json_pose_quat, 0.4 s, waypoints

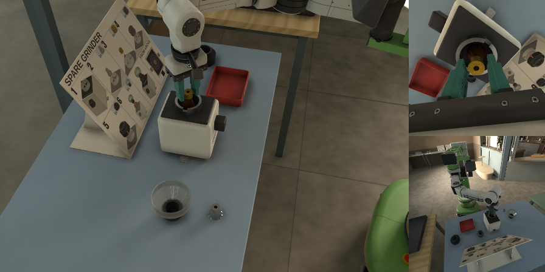R 848 375 202, 0 0 -100, 53 85 0, 34. Camera 424 1096 981, 30 -58 -75, -89 -46 0
{"arm": {"position": [0.848, 0.375, 0.202], "rotation": [0.000, -0.277, -0.961, 0.002], "gripper": 0.034}}

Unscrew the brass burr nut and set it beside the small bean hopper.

{"arm": {"rotation": [0.000, -0.658, -0.753, 0.000]}}
